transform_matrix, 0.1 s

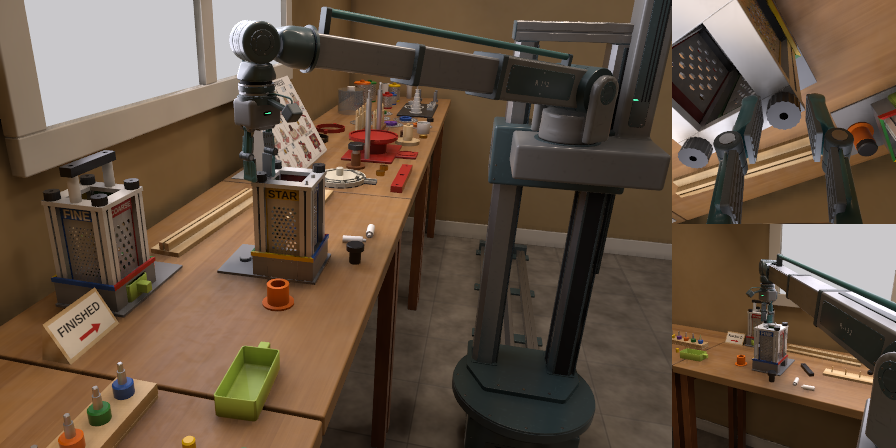R 639 -614 217, 0 0 -100, 89 -45 0, 33. Base. Camera 1564 -239 508, -90 -22 -37, -24 97 2
matrix: 0.446 0.895 0.005 0.639 0.895 -0.446 0.003 -0.614 0.004 0.003 -1.000 0.217; gripper: 0.033
base: 0.000 0.000 0.000

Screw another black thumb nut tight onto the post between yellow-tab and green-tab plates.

matrix: 0.367 0.930 0.004 0.639 0.930 -0.367 0.003 -0.614 0.004 0.003 -1.000 0.217
